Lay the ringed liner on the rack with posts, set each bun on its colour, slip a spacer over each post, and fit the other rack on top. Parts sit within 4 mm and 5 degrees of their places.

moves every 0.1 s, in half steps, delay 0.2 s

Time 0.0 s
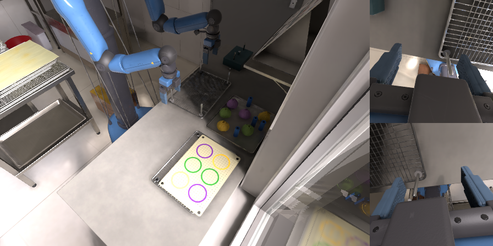C552 R485688440500600500444500417094e411652460 L537688515500600500444500417094e468652547

hold
R508496497505500497500 L508492509497500495500
R523494495512500492500 L523480521492500488500
R537490490519502485500 L539466534488500482500
R547486488526502481500 L551454545483500475500
R556482487529502479500 L560446551480500470500
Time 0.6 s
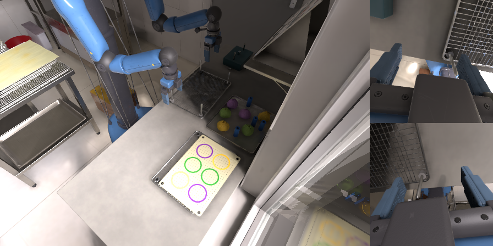C552 R488687439504600506444507418094e412651459 L540685518506600496444500417094e467653548

R558480486529502479500 L564444554480500470500
R556480487531502477500 L562444555480500470500
R558480486531502477500 L562442555480500470500
R557480484531502477500 L561442553480500470500
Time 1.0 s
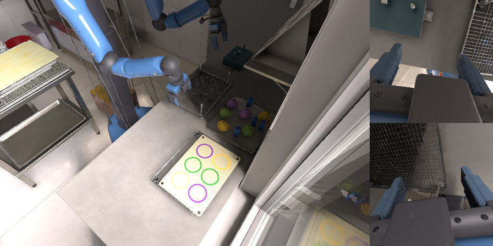C552 R500683436520594527446534423094e418649453 L554673529527594481443500418094e467653552

R555480485530502476500 L562442555479500468500
R555478485528502477500 L561442556479500468500
R556476483529502479500 L561440556480500470500
R556478483531502477500 L560442554480498470500
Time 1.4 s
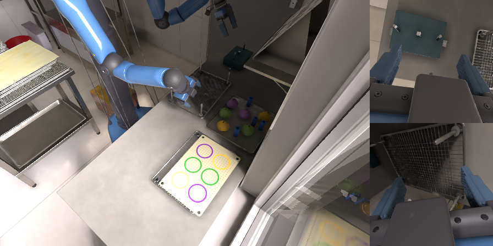C552 R513679433536580548453560435094e424646446 L567660541548581467443500418094e470652556

R556478483531504477500 L557444551481498472500
R554478484529502479500 L547452543485500477500
R554476484529502479500 L534464533488500482500
R543480486524502482500 L518480520492500488500
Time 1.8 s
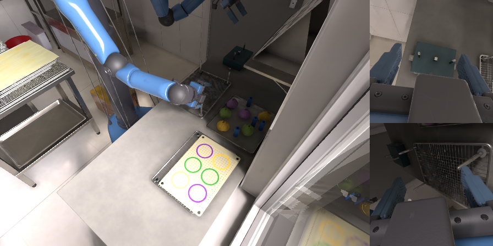C552 R525674429548560563463580452094e430640438 L580647553564564457443500418094e475651561

R530486487516502487500
R517492493509502492500 L500498500
hold
R498498501
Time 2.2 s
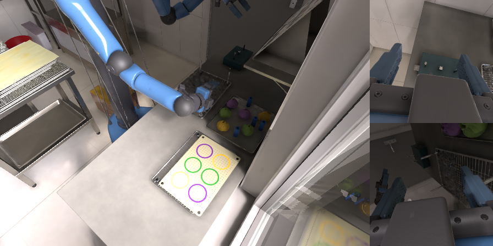C552 R534670426555543571473590466094e437633431 L584644556568557453443500418094e477650563

hold
hold
hold
B500499500
B502494500
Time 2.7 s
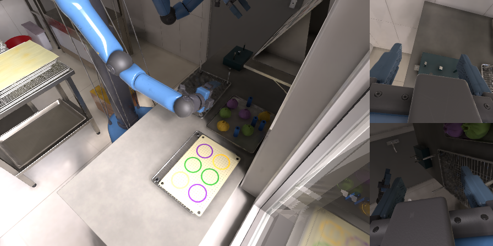C552 R534670426556542571474591466094e438633431 L583644556568557454443500418094e477650563

B505486500
B508475500
B511466500
B514457500
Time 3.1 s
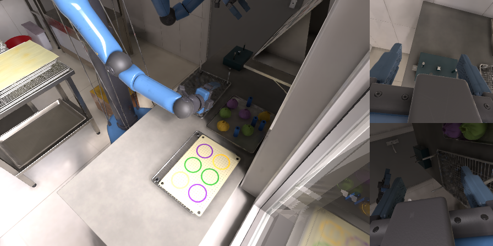C552 R533670423556543571474590466094e437633428 L583644553568557453443500418094e477650560

B516451500
L498496494 B517445500
B519441500
B520438501
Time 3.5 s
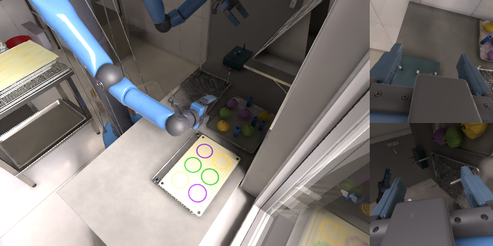C552 R527670402556543571474591466094e431633410 L576644532568557454443500418094e471650542

B521438501
B520438500
B520439500
B519442500
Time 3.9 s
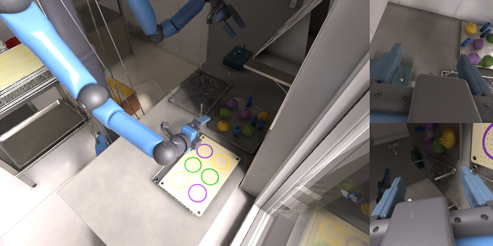C552 R519670375556542571474591466094e424633383 L568644505568557454443500418094e463650515

B517446500
B515453500
B513460500
B510468500
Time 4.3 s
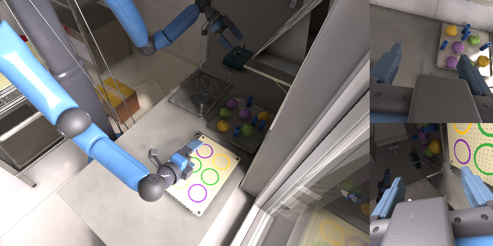C552 R511670349556542572474591467094e416633357 L561644479568557454443500418094e456650489

B507477500
B504487500
hold
hold
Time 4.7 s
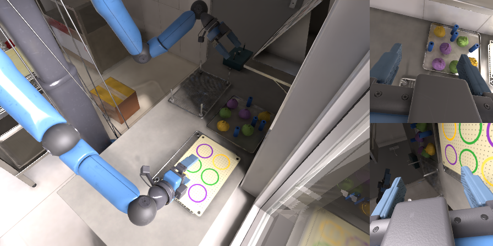C552 R507670336556542572474591467094e411633342 L557643466568557454444501417094e451650474

B500500500
R499504503e500506500 L499506503e500506500
R498520497e500520500 L498518497e500520500
R498538494e500534500 L498534494e500534500
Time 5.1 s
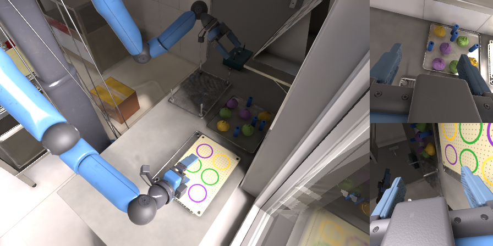C552 R508670337556543571474590466094e411633341 L557644467568557454443500418094e451650473

R499548496e502540499 L499546496e497542499
R501548502e502540499 L501550502e496544498
R502542503e502540499 L501546504e497542499
R501538502e500540500 L499540503e500540500
